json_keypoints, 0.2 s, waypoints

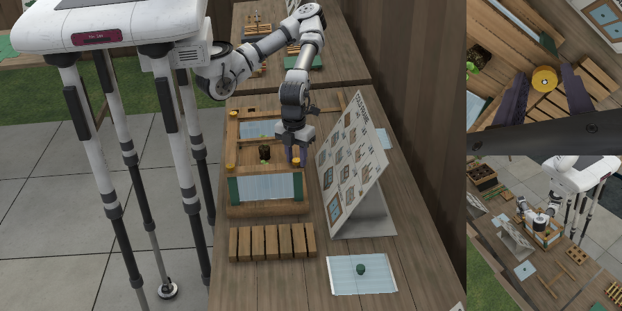R 467 -199 189, 1 -1 -100, 80 -60 1, 37. Base. Camera 402 -1415 1058, -8 82 -56, 99 2 -11
{"arm": {"points": [466.7, -198.3, 309.1, 444.5, -182.0, 188.9, 490.1, -216.2, 189.4]}, "base": [0.0, 0.0, 0.000]}

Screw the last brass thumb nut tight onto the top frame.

{"arm": {"points": [466.4, -198.6, 309.1, 459.1, -193.4, 189.0, 475.0, -205.6, 189.2]}, "base": [0.0, 0.1, 0.000]}
